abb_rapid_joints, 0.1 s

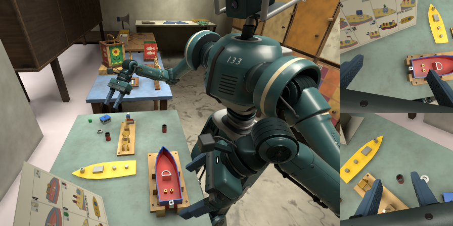R joints 6 47 4 117 -117 72 -13, 480 -306 983, 60 38 -70, 53 -85 0, 50. L joints 6 60 16 133 -102 87 1, 400 295 1071, 51 -35 -78, -57 -82 0, 110. Torso joints 438. Base. Camera 556 514 1441, -36 -76 -54, -91 41 2
T_ROB_R: MoveAbsJ [5.6,47.0,4.4,117.1,-116.6,72.1,-12.8], vmax, fine, tool0;
T_ROB_R: g_MoveTo 49.8;
T_ROB_L: MoveAbsJ [5.5,59.7,15.5,132.6,-101.9,86.9,1.4], vmax, fine, tool0;
T_ROB_L: g_MoveTo 110.0;
Set_torso [438.0];
Set_base [0.0,0.0,0.0];

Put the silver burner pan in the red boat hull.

T_ROB_R: MoveAbsJ [6.3,46.7,3.3,116.0,-117.9,71.9,-12.3], vmax, fine, tool0;
Set_base [0.3,0.1,0.0];
